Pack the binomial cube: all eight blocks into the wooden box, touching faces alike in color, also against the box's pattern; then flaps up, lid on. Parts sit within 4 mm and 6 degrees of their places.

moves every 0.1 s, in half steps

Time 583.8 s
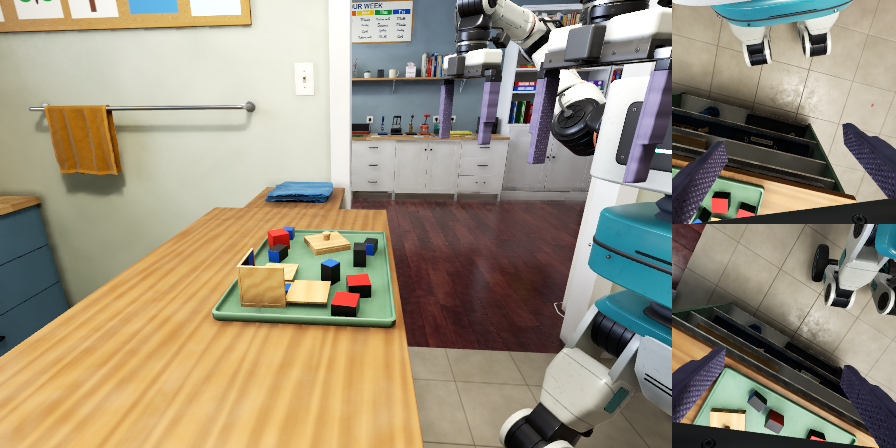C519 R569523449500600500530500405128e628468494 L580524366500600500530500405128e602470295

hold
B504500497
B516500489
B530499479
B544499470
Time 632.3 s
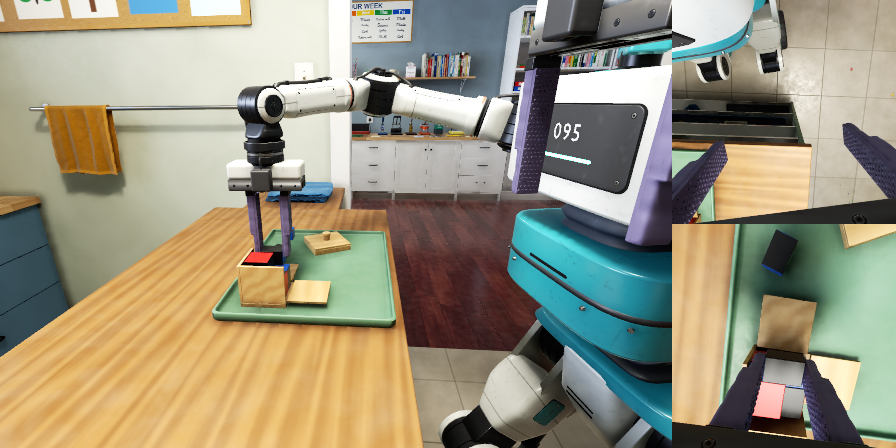C519 R469570403500600500600500492041e522498455 L550524322500600500509500400128e564482252

R497500480
R497500482
R498502488
R499502496498500500510
R500502500498500500505
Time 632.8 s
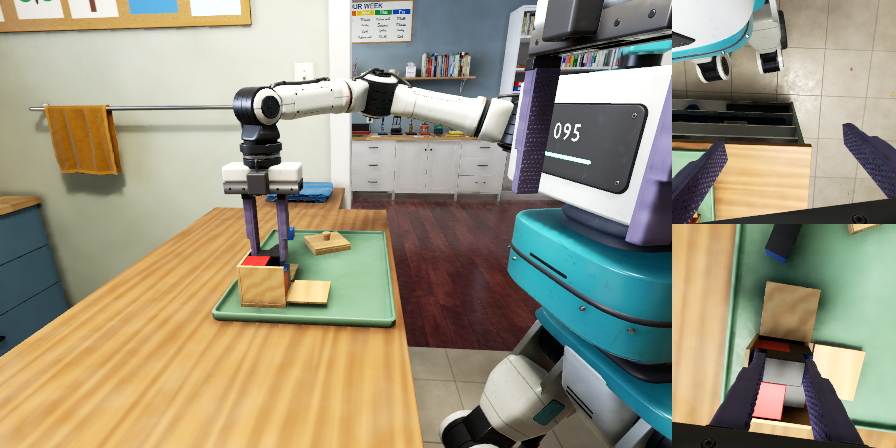C519 R468571400500600500600500492041e521498452 L550524322500600500509500400128e564482252

hold
hold
hold
hold
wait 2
R500482500
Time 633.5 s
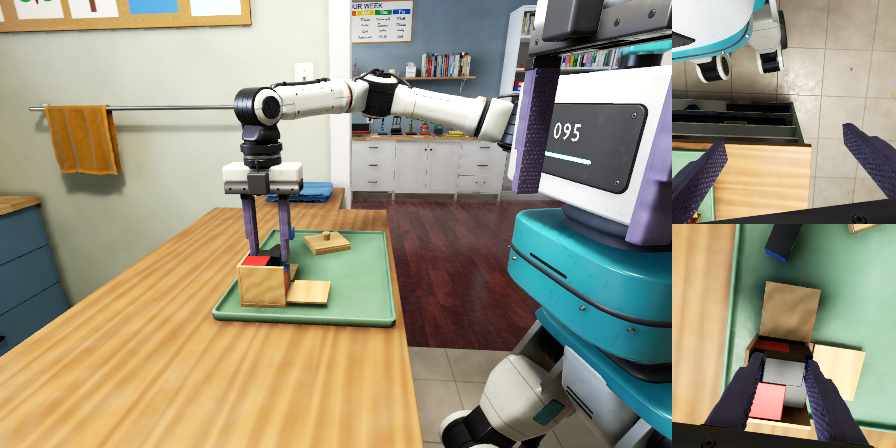C519 R468570400500600500600500492046e521499453 L550524322500600500509500400128e564482252

R499466506500502500500
R499462541500508500500e514478524
R499470579500516500494e522480549
R499498600500520500500e527498564
R499526604500520500500e527514566
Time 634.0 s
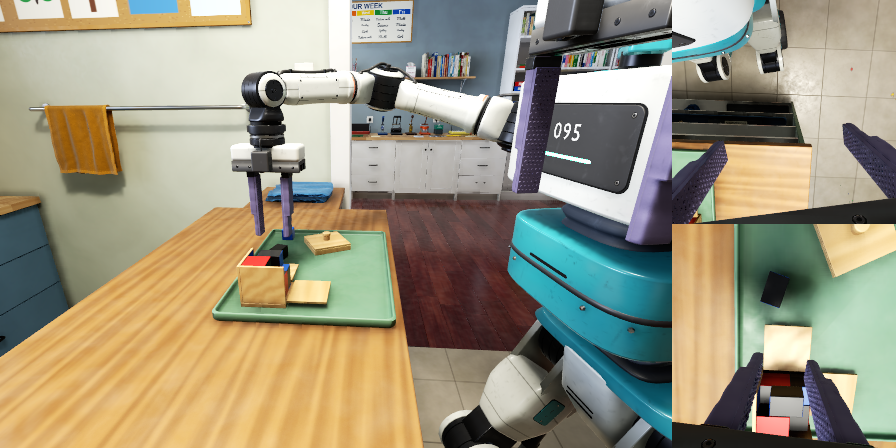C519 R468565417500600499598500480046e526495462 L550524322500600500509500400128e564482252

R497544604502518500500e526522560
R499548600502518500500e525524553
R499542587500520500500e524522545
R500534569500518500500e517516532
R498520537502510500500
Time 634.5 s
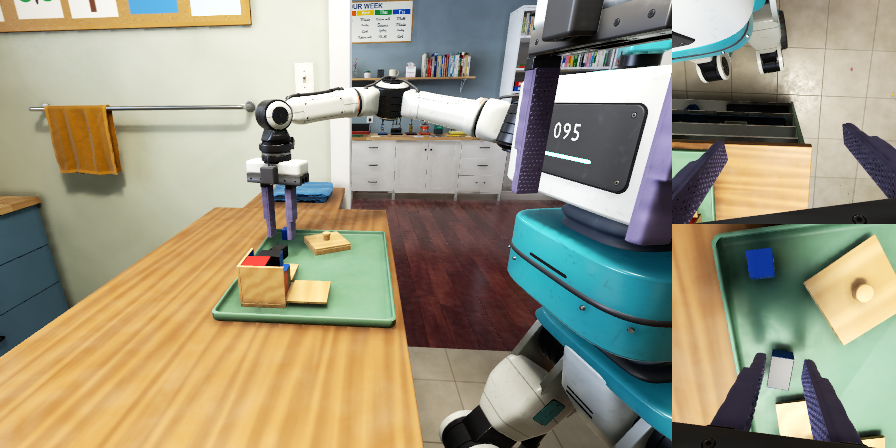C519 R467576440500600500593500464040e532501476 L550524322500600500509500400128e564482252

R500506512502504500500
hold
hold
R500520498500502500500
R499538496
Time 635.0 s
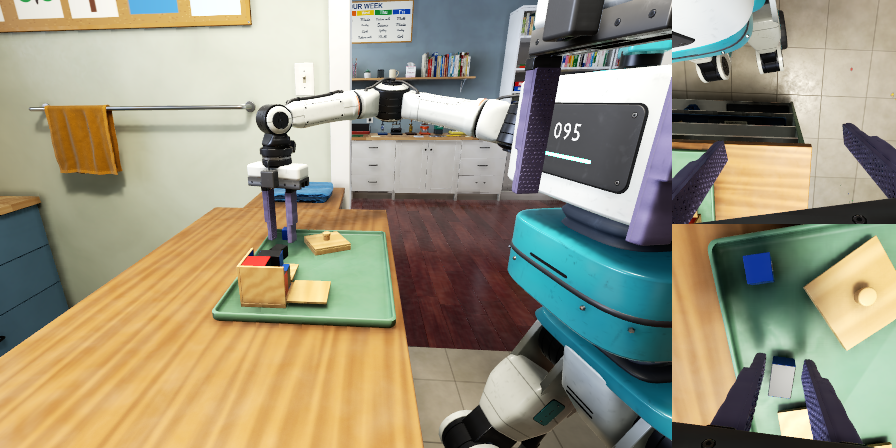C519 R467579440500600500593500462040e532502476 L550524322500600500509500400128e564482252

R500536498
R500522500
hold
hold
R500500500500502500483
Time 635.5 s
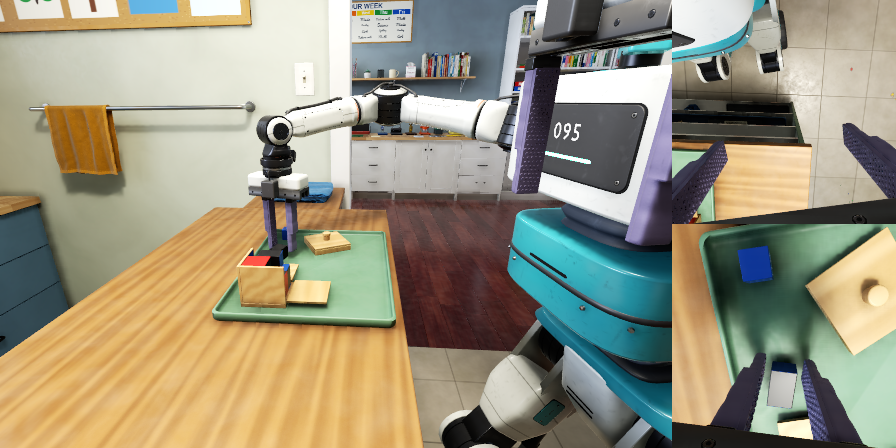C519 R467583440500600500593500462040e532504476 L550524322500600500509500400128e564482252

hold
R500500500500500500500
hold
hold
hold
R500486500
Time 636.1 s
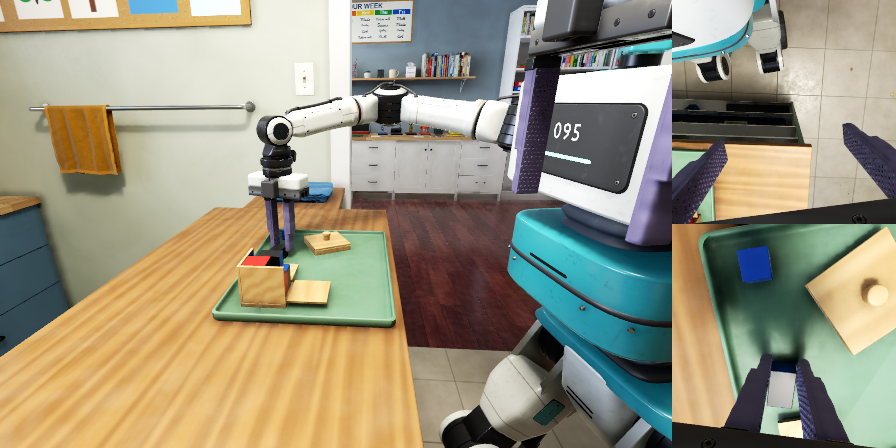C519 R467583440500600500592500462027e532504476 L550524322500600500509500400128e564482252

R500470498500498500500
R504444487500494500500
R508424476500488500500
R515422459500484500500e500460486
R519432444500484500500
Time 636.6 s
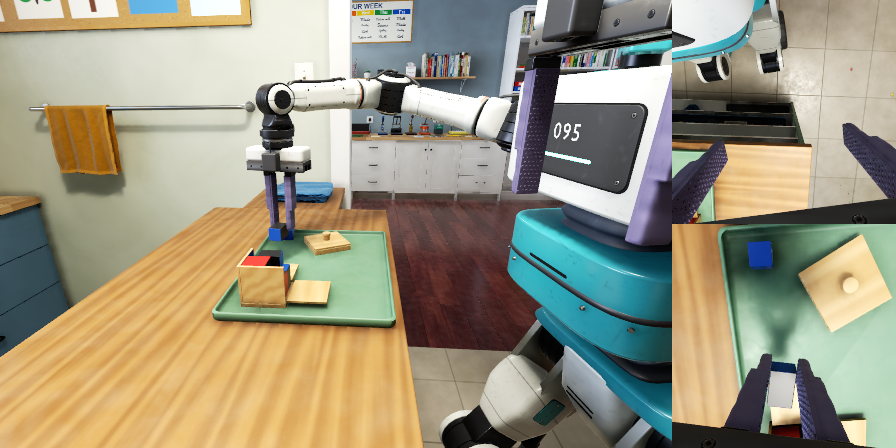C519 R469566433500600500596500471027e533498475 L550524322500600500509500400128e564482252

R523450431500484500500
R528466424500484498500
R531482418500484498500
R531496418500484500500e484488468
R524510429500484500500e484492468
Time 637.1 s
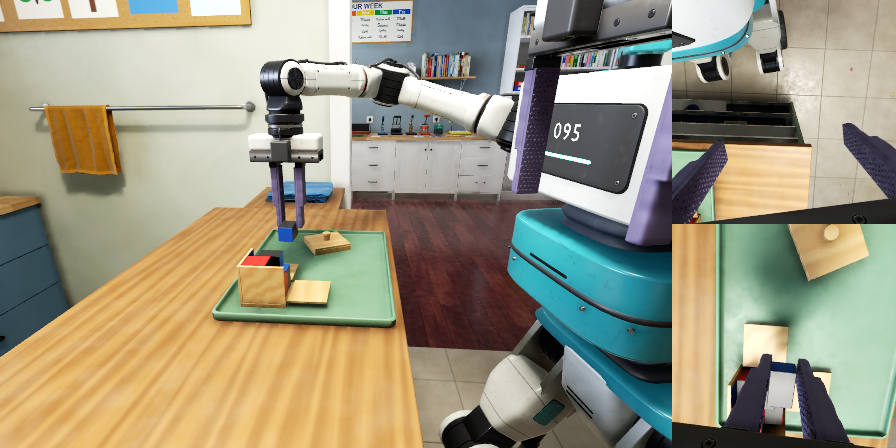C519 R477560412500600501599500486027e529493467 L550524322500600500509500400128e564482252

R519514444500484500500
R511512470
hold
R500500500
hold
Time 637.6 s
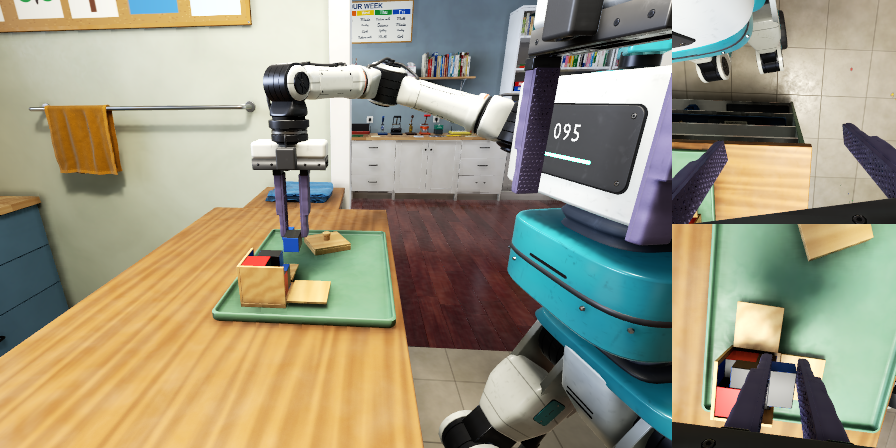C519 R479562407500600501600500491027e527493464 L550524322500600500509500400128e564482252

R498504500
R496526499
R493546495498502498500
R491540495
R492522499
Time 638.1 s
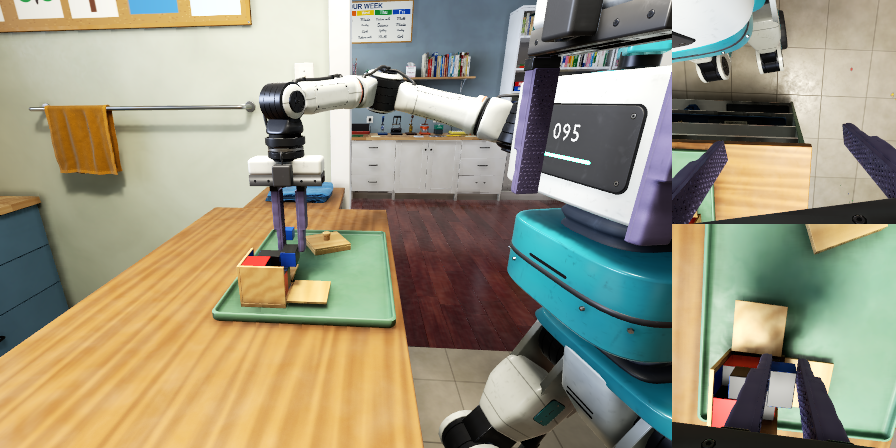C519 R477569406501600500599499490027e526496463 L550524322500600500509500400128e564482252

R490508500500502502500
R486502498
R482500499
R482500501
R488502500
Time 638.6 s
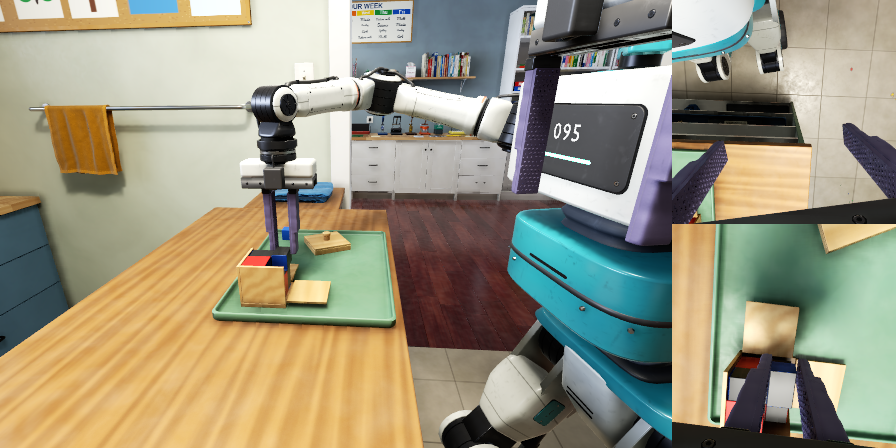C519 R473570406500600500599500489027e525497461 L550524322500600500509500400128e564482252

R496504499500500500510
R500504500500500500505
hold
hold
hold
hold
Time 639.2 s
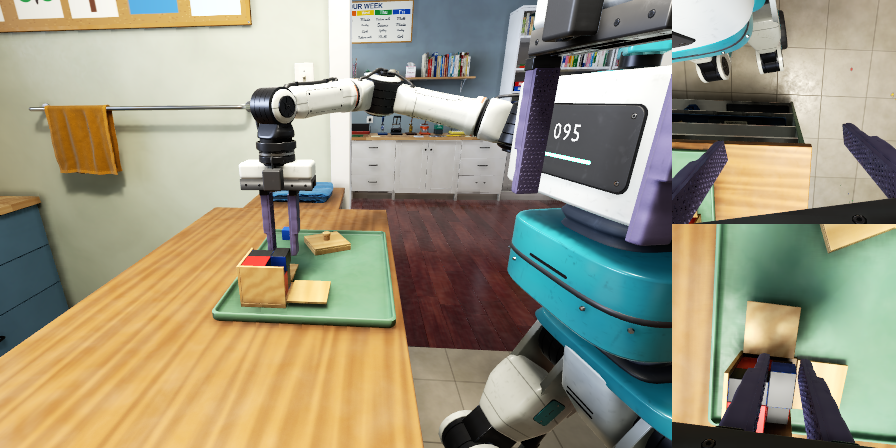C519 R473570406500600500599500489032e524498461 L550524322500600500509500400128e564482252

R500482500e504486499
R499466506e506478501
R497460541
R493466580500498500508
R489486603
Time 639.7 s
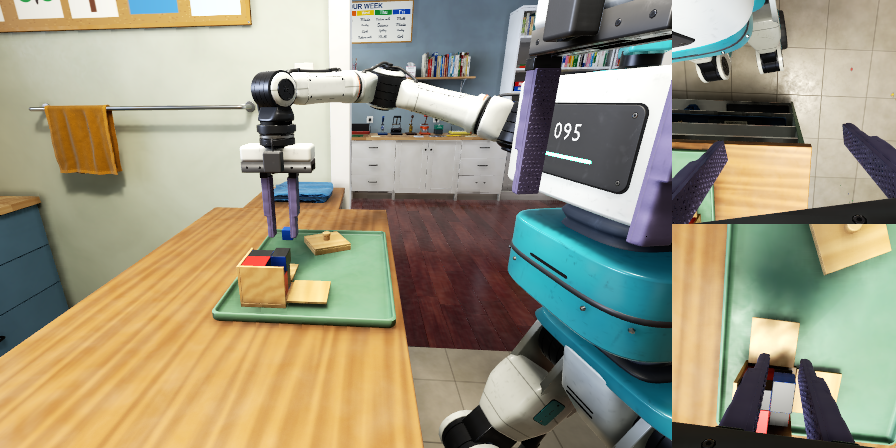C519 R472563415500600500599500490032e528495466 L550524322500600500509500400128e564482252

R490506609e532510555
R490520609e531514552
R490524607e530514546
R490528609
R490530607
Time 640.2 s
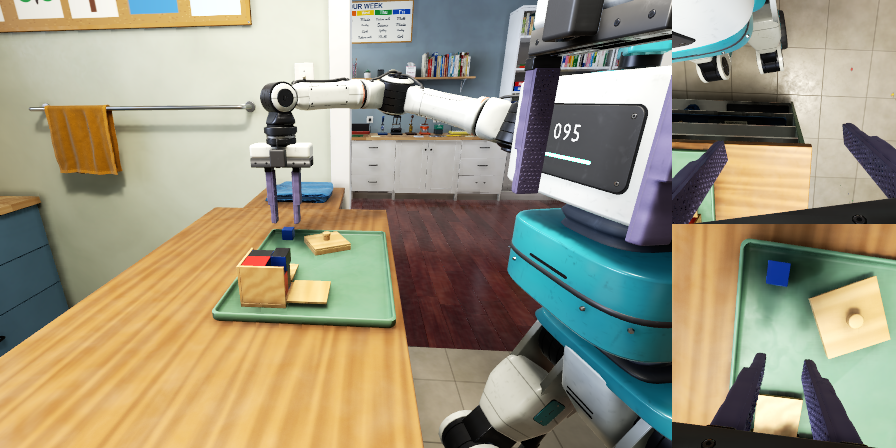C519 R470568444500600499600500490040e536499480 L550524322500600500509500400128e564482252

R489534605
R489532603
R493528590
R494522570e510506510
R495512539
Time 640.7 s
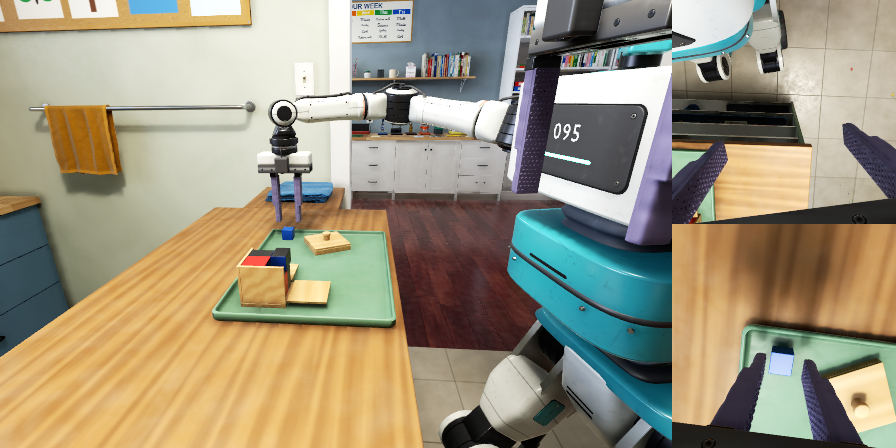C519 R468576470501600499599499490040e541504486 L550524322500600500509500400128e564482252

hold
hold
hold
R500520500
R500538500
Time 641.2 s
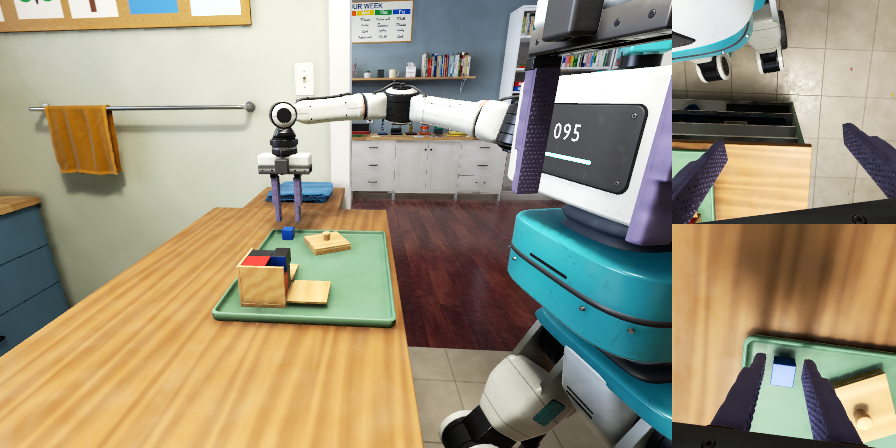C519 R467578471500600500599500490040e541505486 L550524322500600500509500400128e564482252

R500536500
R500520500
R500508500
hold
hold
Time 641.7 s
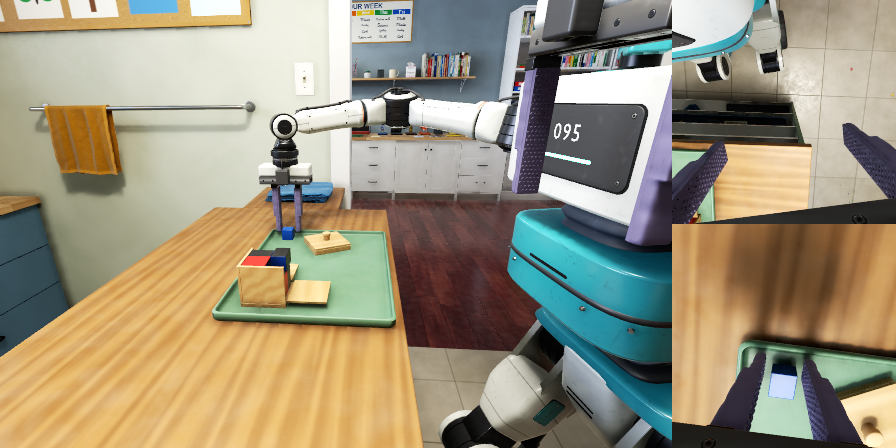C519 R467583471500600500599500490040e540507486 L550524322500600500509500400128e564482252

R500500498500500500483
hold
hold
hold
hold
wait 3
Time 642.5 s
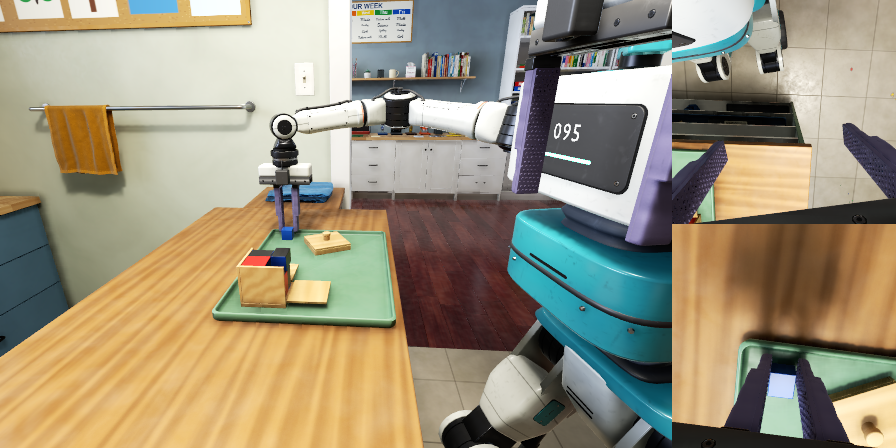C519 R467583471500600500599500490027e540507486 L550524322500600500509500400128e564482252

R500486500
R501470496
R504446475
R508430450
R512434427e494466487
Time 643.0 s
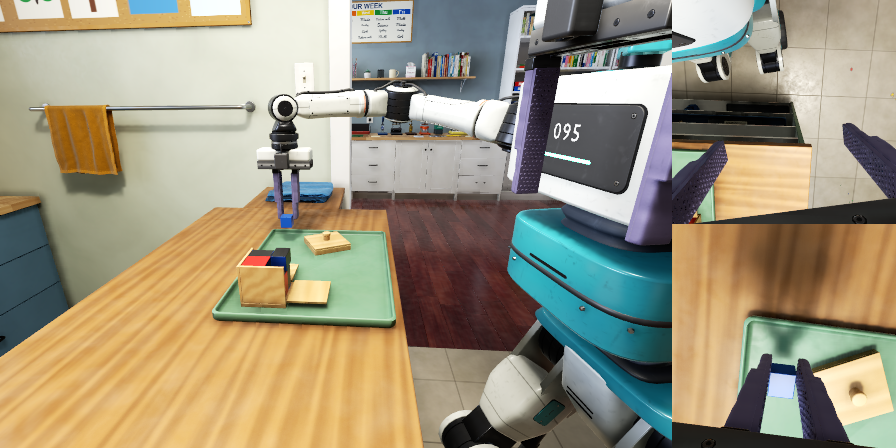C519 R468570464500600500599500490027e541503485 L550524322500600500509500400128e564482252

R514450413500498500500
R515464406
R514472404
R514480400e476478466
R515486398
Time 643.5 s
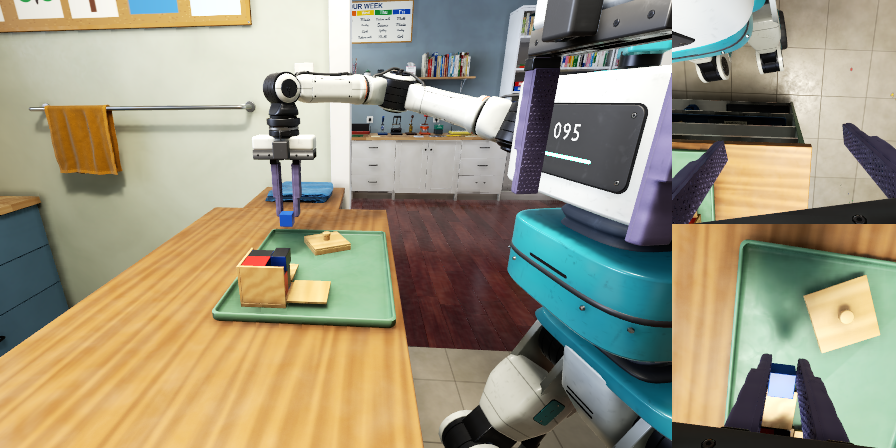C519 R472562438500600501600500491027e536497479 L550524322500600500509500400128e564482252

R515490398
R516496400500498498500
R514502414
R511504431e482492467
R506502463
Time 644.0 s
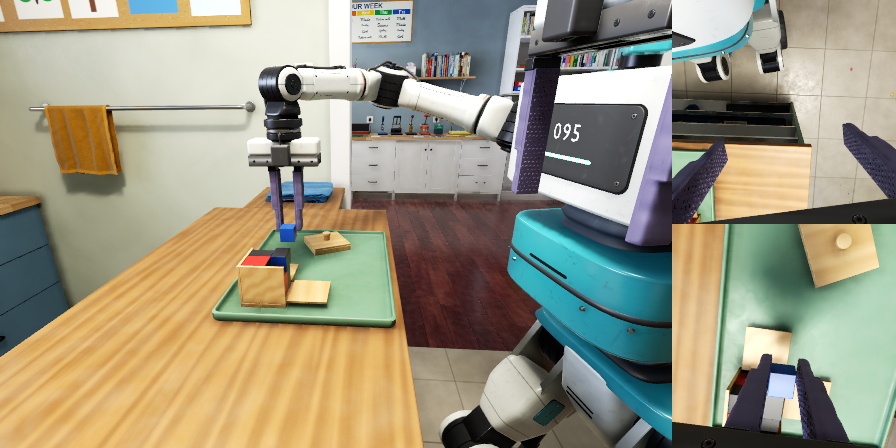C519 R476562415500600501600500492027e529494468 L550524322500600500509500400128e564482252

R502500488
hold
hold
R494526501
R492548501498502500500
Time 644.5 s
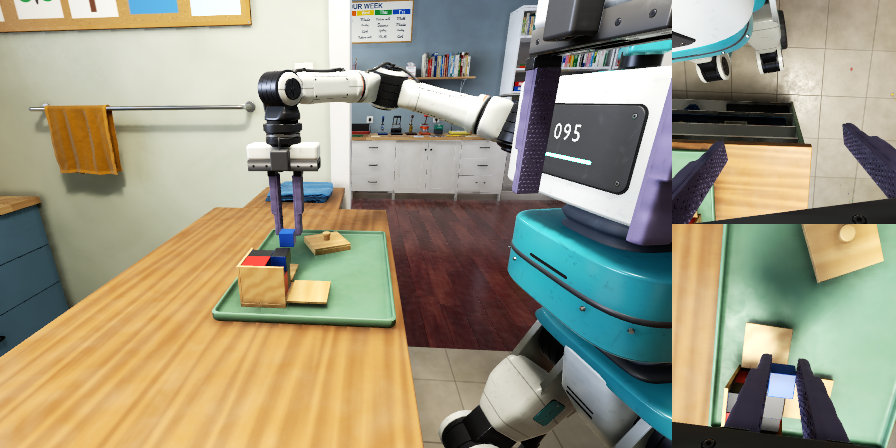C519 R475565414500600500600500491027e528495467 L550524322500600500509500400128e564482252

R494542499
R497522494
R498510488
R497502484
R497500482
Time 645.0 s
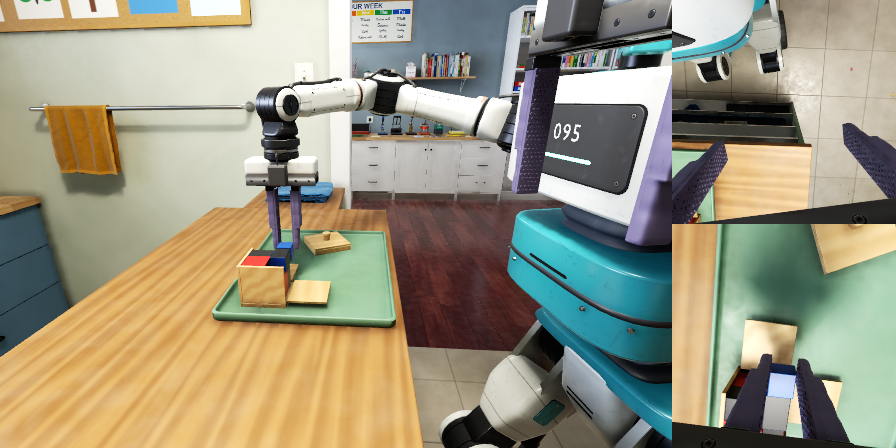C519 R474570412500600500600500491027e527498466 L550524322500600500509500400128e564482252

R497500480
R497500480
R497500482
R499500482
R499500482e496492487
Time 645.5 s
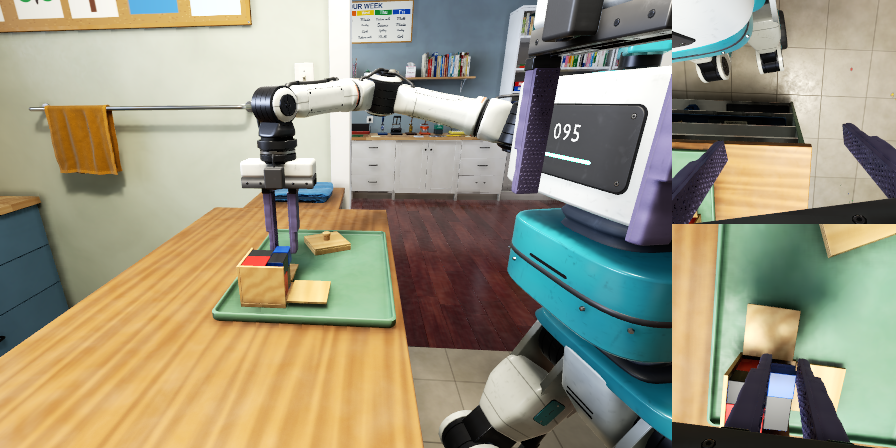C519 R473570406500600500600500491027e525498462 L550524322500600500509500400128e564482252

R498502488
R497502496500500502510
R500502500500500500505
hold
R500500500500500500500
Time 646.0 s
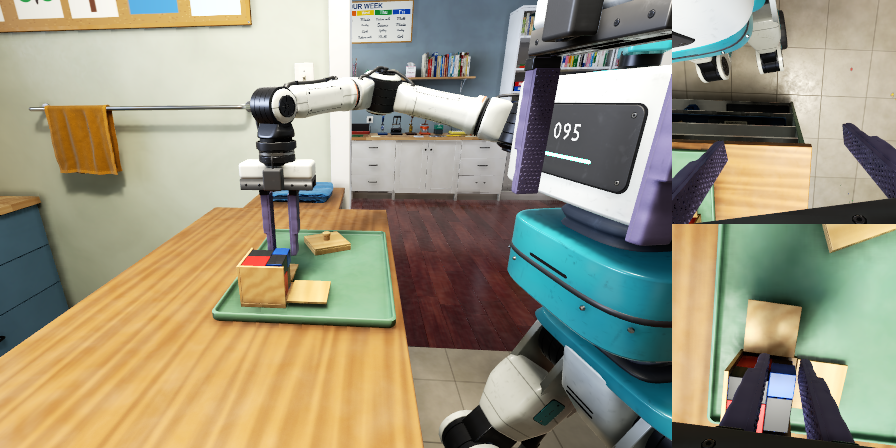C519 R473570406500600500600500491032e524497460 L550524322500600500509500400128e564482252

hold
hold
R502500512
R503500520
R507500517
R513500506
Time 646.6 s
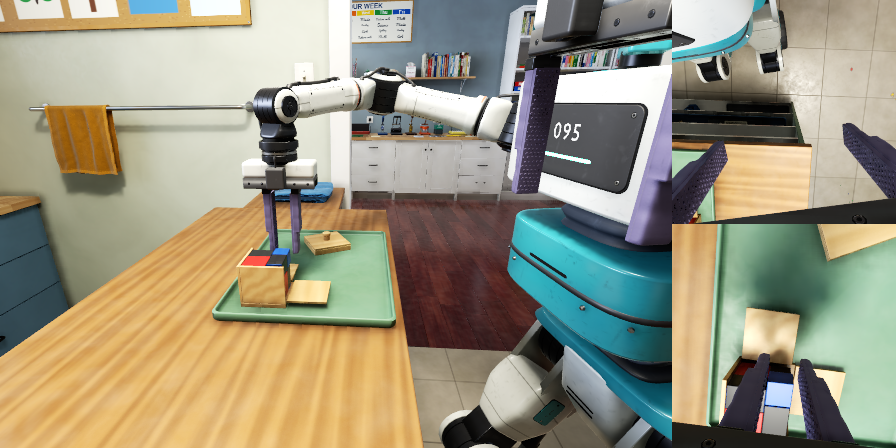C519 R474570408500600500600500491032e526497463 L550524322500600500509500400128e564482252

R522504500
R528508497
R519506493
R506502485
R499500482
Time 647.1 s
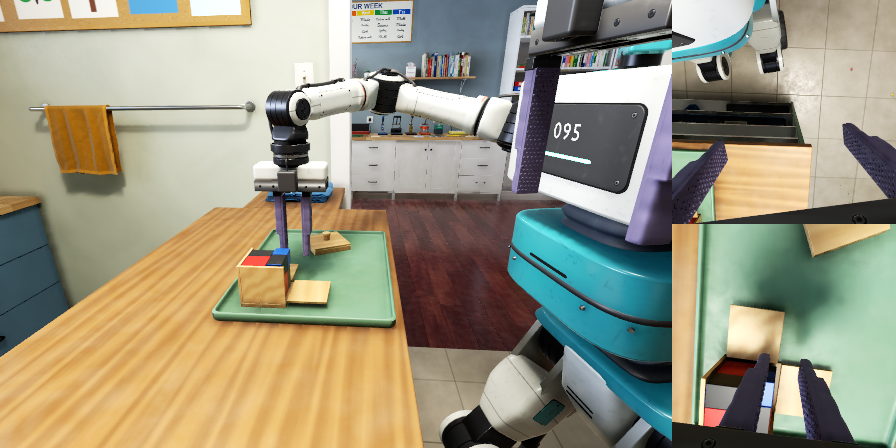C519 R479572407500600500600500491032e526497465 L550524322500600500509500400128e564482252

R499500484
hold
hold
hold
R501502508
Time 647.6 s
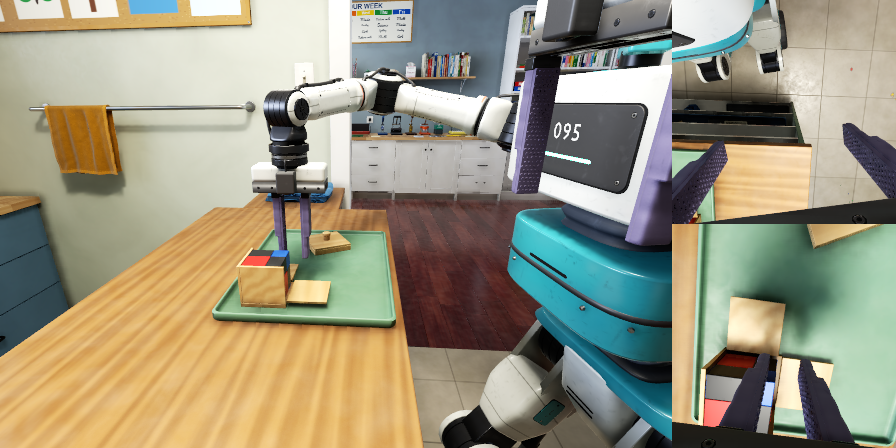C519 R479572405500600500600500491032e526497463 L550524322500600500509500400128e564482252

R499502518
R487502541
R474506561e512504524
R467514568e512508524
R467518566e510512521
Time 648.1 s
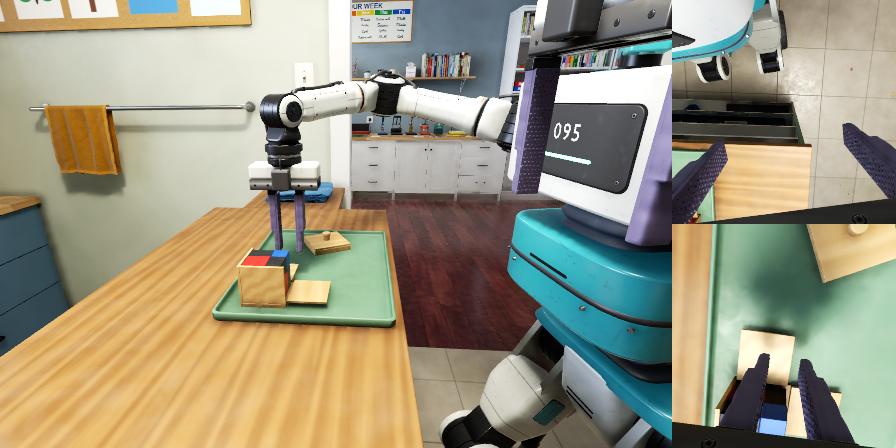C519 R474573417500600499600500491032e528499469 L550524322500600500509500400128e564482252

R475524555500498500500
R480526540
R490518522
R497506507502500502500
R500500500 L500500500
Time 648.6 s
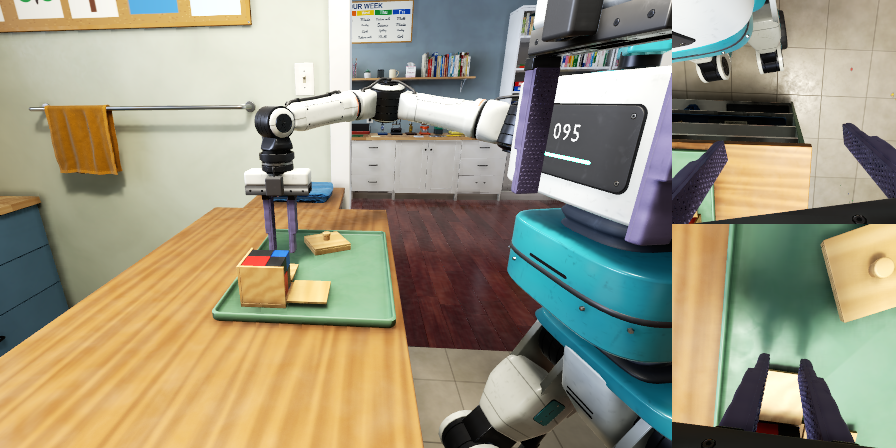C519 R470578426500600500600500492032e529502471 L550524322500600500509500400128e564482252

hold
R500504500
R500524500
R502546498
R502542498
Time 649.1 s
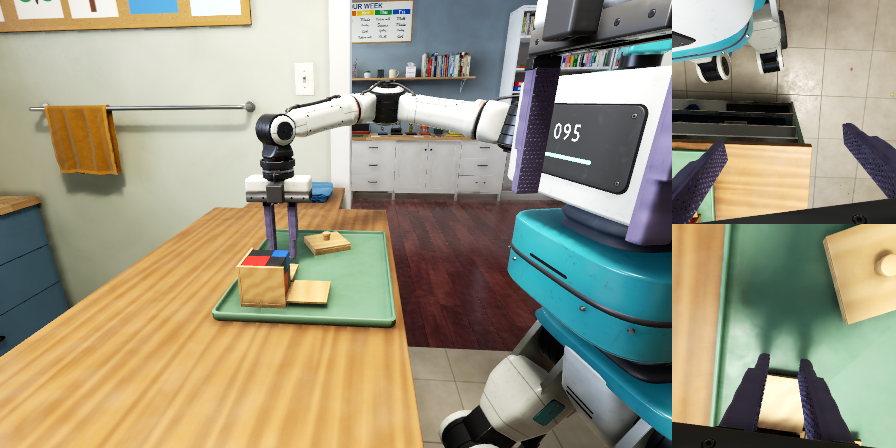C519 R470583426500600500600500492032e529504471 L550524322500600500509500400128e564482252

R499524496
R499510494
R499502494
R499492496
R499484496
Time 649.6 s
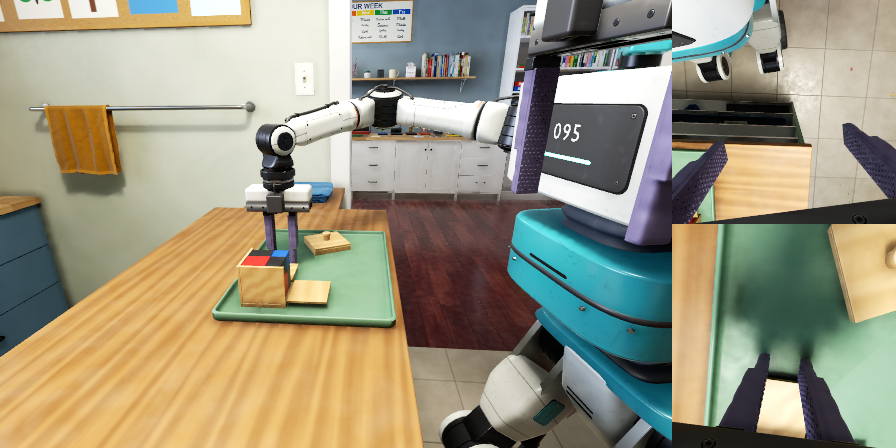C519 R470586425500600500600500492032e528505470 L550524322500600500509500400128e564482252

R499476494
R500468490e499480494
R500464486
R499462480
R498464474
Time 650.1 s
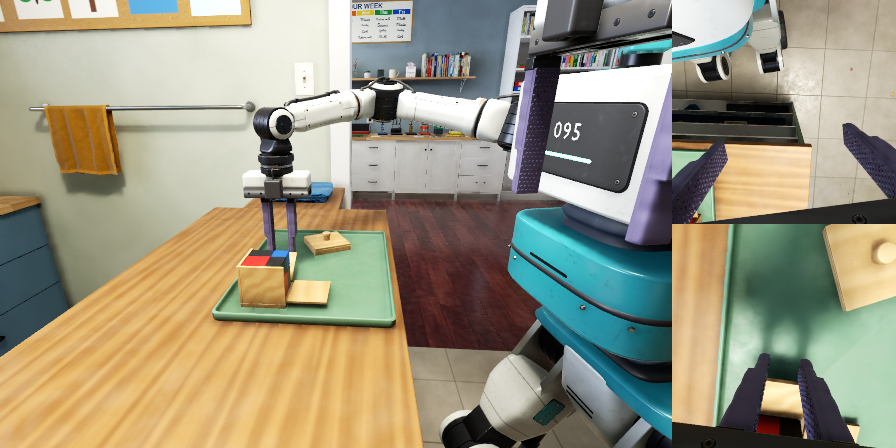C519 R469577422500600500600500492032e528501469 L550524322500600500509500400128e564482252

R497468470
R497476468
R496484464
R496490462
R498494464
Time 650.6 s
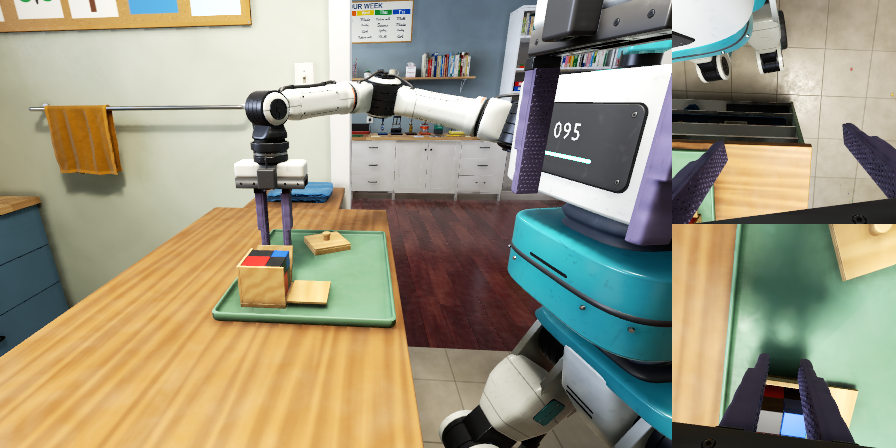C519 R469571413500600500600500492032e525499462 L550524322500600500509500400128e564482252

R499500468
R498502474e492494479
R497502482
R498500488
hold
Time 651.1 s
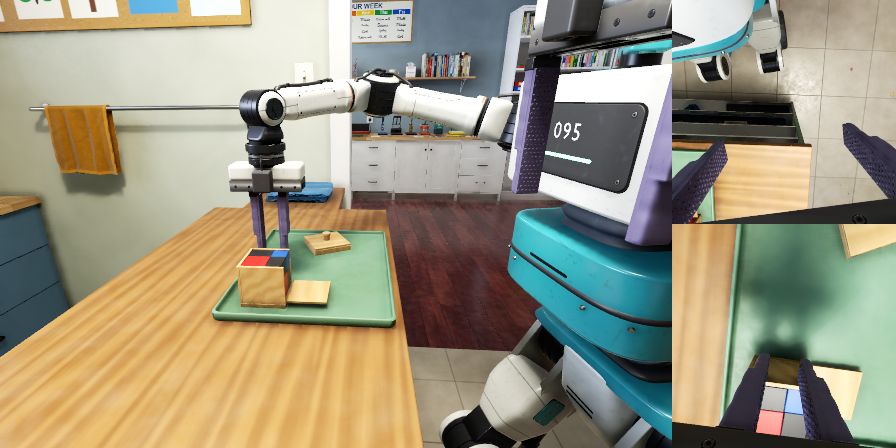C519 R468571407500600500600500492032e523498458 L550524322500600500509500400128e564482252

hold
hold
R501502508
R500498514
R500476512
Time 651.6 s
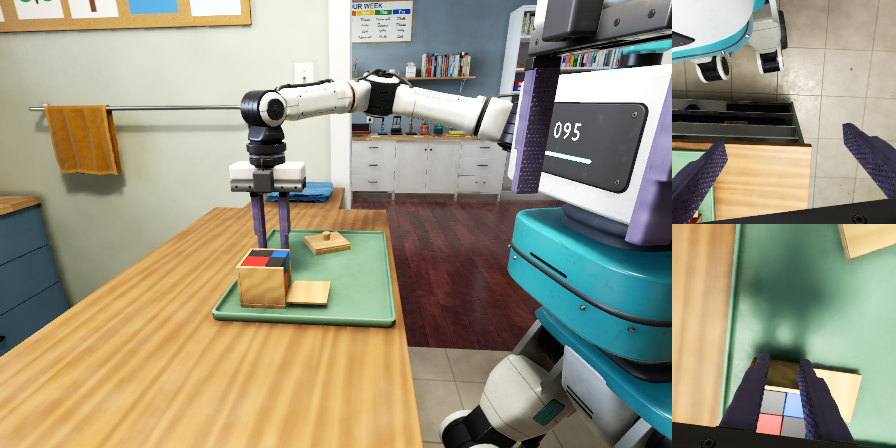C519 R468571408500600500600500492032e523498459 L550524322500600500509500400128e564482252

R505450503
R523430490
R545428476e515462506
R569452464e518464509
R586488457e514478514
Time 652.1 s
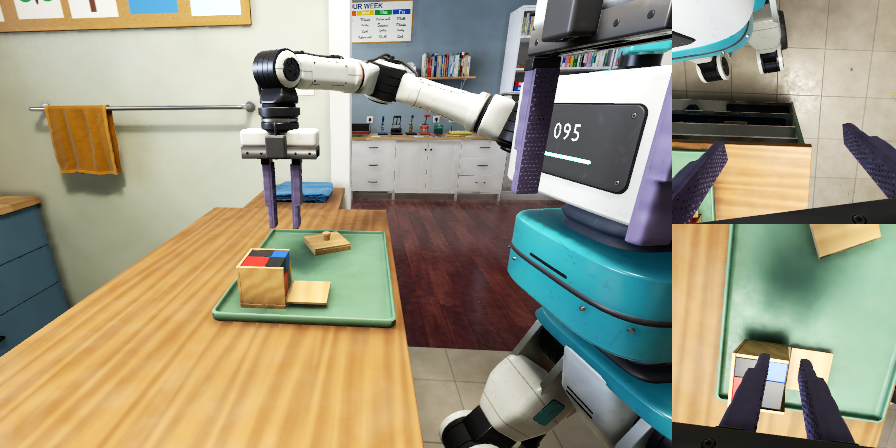C519 R477556404499600500600501492032e527490461 L550524322500600500509500400128e564482252

R588522455e508494511
R582548458e501506506
R573568463e494518501
R561578467e489522496
R547574476
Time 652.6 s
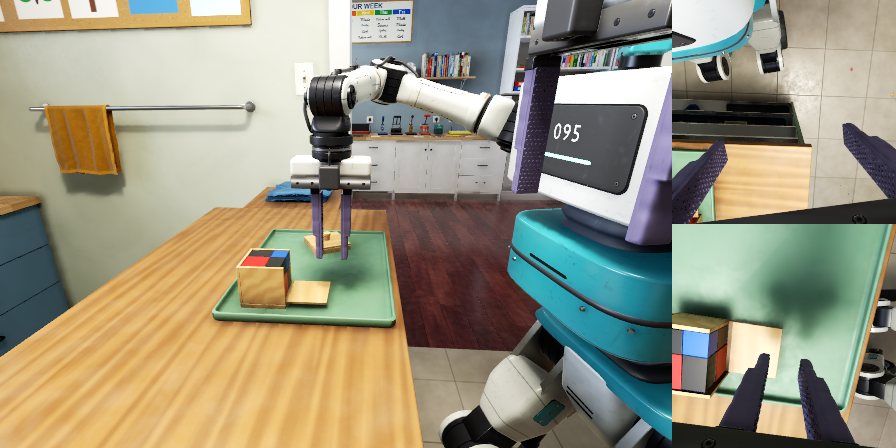C519 R498569393499600501600501492032e526492462 L550524322500600500509500400128e564482252

R532562483
R517536491
hold
R500500500
hold
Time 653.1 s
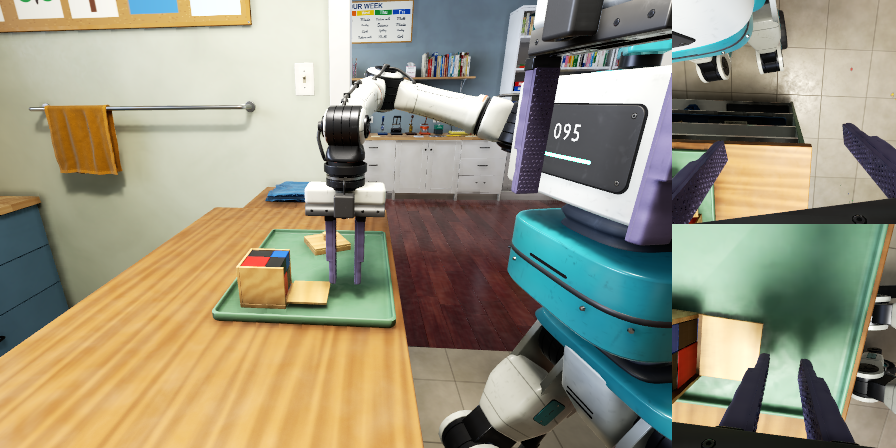C519 R503578391500600500600500492032e525495461 L550524322500600500509500400128e564482252

R500504500
R500526500
R498546500
R496542499
R496524499
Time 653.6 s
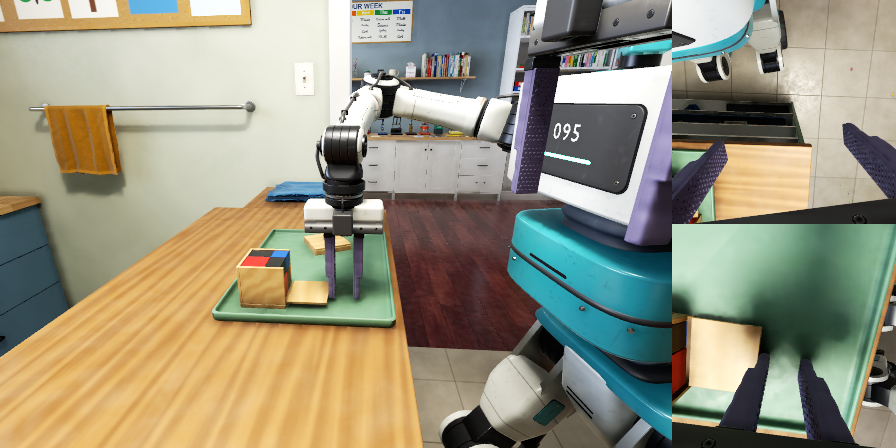C519 R502586390500600500600500492032e524499460 L550524322500600500509500400128e564482252

R494510501498500500500
R494502501
R494494501500500500500
R494486501
R494474501e504482499
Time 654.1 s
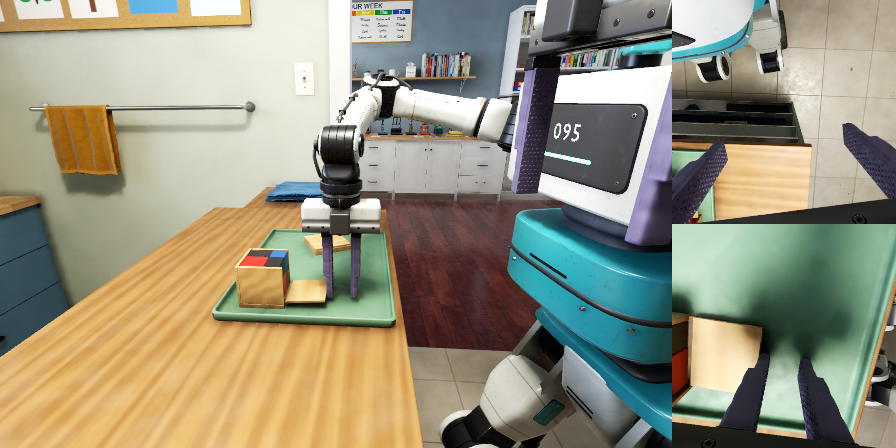C519 R501584391500600500600500492032e524500460 L550524322500600500509500400128e564482252

R492468501e504482499
R486464502e504482499
R480464501
R474464502
R470470503
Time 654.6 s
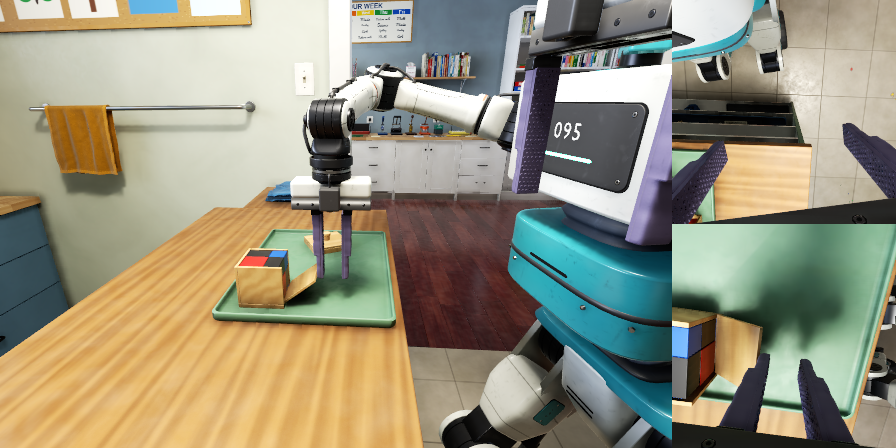C519 R496574391500600500600500492032e525495460 L550524322500600500509500400128e564482252

R466478504
R462486502
R460492503
R462494502
R468498503
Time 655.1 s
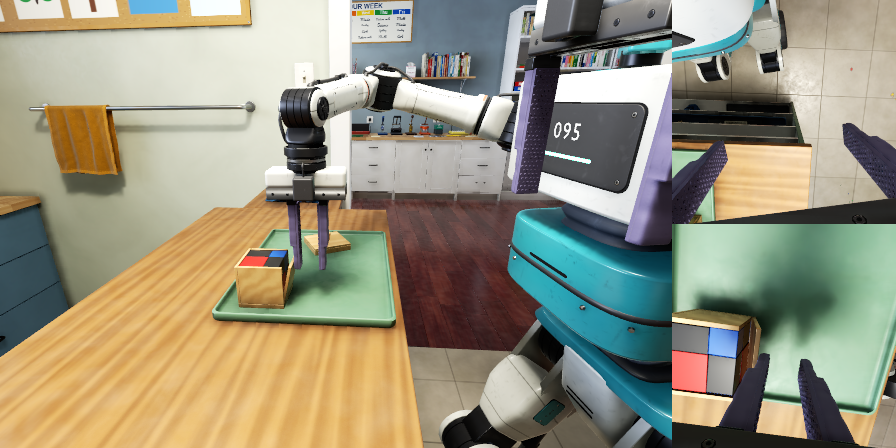C519 R486571392500600500600500492032e523495457 L550524322500600500509500400128e564482252

R474502502
R482502501
R488502500
hold
hold
hold
